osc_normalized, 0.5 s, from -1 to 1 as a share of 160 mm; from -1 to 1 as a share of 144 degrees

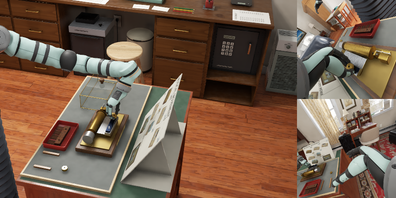R 413 -136 1079, -5 91 -41, 99 0 -10, 81, tips 13 -10 103, 18 89 104, 3 90 105. L 489 463 901, 0 0 -100, -1 100 1, 20, tips 12 -21 104, 18 -54 105, 2 -53 106. Base. Camera 1328 -486 1894, -46 67 -58, 81 59 4

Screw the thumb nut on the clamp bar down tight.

[-0.006, 0.001, 0.003, 0.000, 0.000, 0.000, -1.00, 0.000, 0.000, 0.000, 0.000, 0.000, 0.000, 0.000, 0.000, 0.000, -0.003, -0.003, 0.007, 0.001, -0.002, 0.423, 0.32, -0.001, 0.026, 0.001, -0.002, -0.018, 0.001, 0.000, -0.035, 0.001, 0.001, 0.000, 0.000]
